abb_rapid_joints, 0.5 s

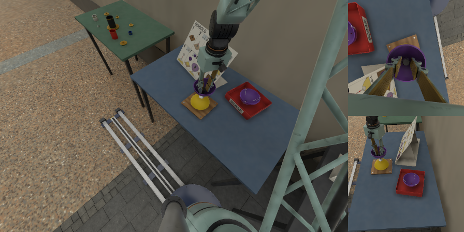R joints -47 35 113 0 32 -16, 502 516 163, 0 0 -100, -89 45 0, 35. Torso joints 147. Camera 25 258 758, 33 35 -88, 73 -68 0
MoveAbsJ [-47.4,35.4,112.9,0.4,31.5,-16.4], vmax, fine, tool0;
g_MoveTo 35.3;
Set_torso [146.9];

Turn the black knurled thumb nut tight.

MoveAbsJ [-47.5,35.4,112.8,0.1,31.7,-63.8], vmax, fine, tool0;
